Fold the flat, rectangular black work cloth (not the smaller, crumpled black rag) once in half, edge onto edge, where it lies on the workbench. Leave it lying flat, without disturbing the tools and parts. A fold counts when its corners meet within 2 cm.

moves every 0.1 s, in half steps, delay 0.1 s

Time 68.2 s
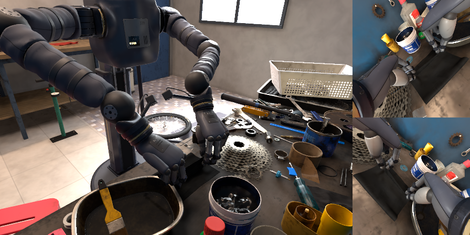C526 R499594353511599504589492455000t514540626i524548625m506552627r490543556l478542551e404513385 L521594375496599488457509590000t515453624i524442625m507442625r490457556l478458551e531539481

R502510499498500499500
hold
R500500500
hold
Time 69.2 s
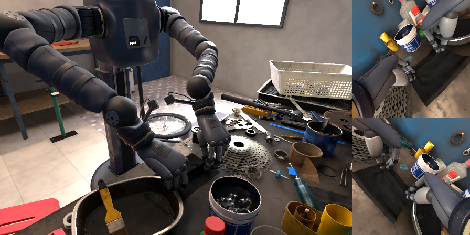C526 R500595352512599504589491455000t514540625i524549625m506553627r490542558l478541552e405514385 L522595374496599488458509590000t515454624i523442625m506442625r490458558l478459552e530539481

R506494493t501491499i501513500m500509498r500499504l501498507 L506494493t500520500i500491500m500491500r500502507l500501504
R505488495t501497500i501508500m500503500 L504488495t499510500i500498500m500498501l500500503
R502474499t501490499i499511497m500509500r500500502l500500502 L502474499t500512500i500492499m500492500r500500504l500500502
R498458499t500497500i500505499m500502500r500500502l500500501 L503460503t500504500i500497500m500497500
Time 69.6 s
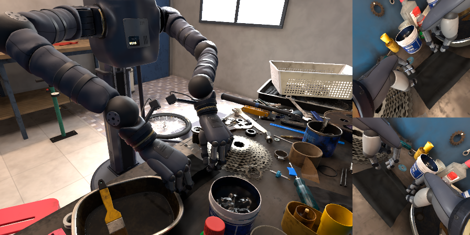C526 R501594351512599504589491455008t515535625i524558626m506558625r490541562l479539559e406513385 L523593373496599488458509590017t515469624i524437625m506437625r490460565l478460557e530537480

R487440501t500490500i500510500m500510500l500500501 L500440515t500511500i500489500m500489500e531468507
R476426506t500496500i500505501m500505500r500500502 L495424526t500503500i500497500m500497500l501500501e546450515
R459418513t500489500i500511501m500512500 L488420542t500510500i500490500m500490500e554448523
R446420520t500497500i500503500m500503500r500499501 L482422555t500503500i500497500m500497500
